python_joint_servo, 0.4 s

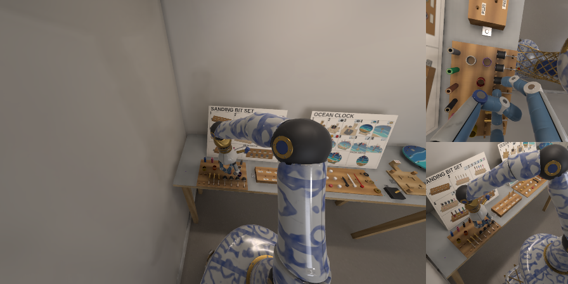R joints -23 32 23 101 -27 66 -115, 412 227 929, -1 -31 -95, -100 10 -2, 26, tips 0 29 102, 15 9 146, -15 8 147. Torso joints 516. Base. Camera 15 180 1541, 64 25 -72, 36 -93 0
arm.servo_j([-0.404, 0.553, 0.402, 1.757, -0.464, 1.160, -2.014])
arm.gripper.move(0.026)
arm.move_thumb(0.000, 0.029, 0.102)
arm.move_index(0.015, 0.009, 0.146)
arm.move_middle(-0.015, 0.008, 0.147)
torso.move(0.516)
base.move(0.000, 0.000, 0.000)

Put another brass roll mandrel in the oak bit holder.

arm.servo_j([-0.476, 0.917, 0.507, 1.257, -0.311, 1.576, -2.255])
arm.move_index(0.015, 0.008, 0.146)
arm.move_middle(-0.014, 0.009, 0.146)
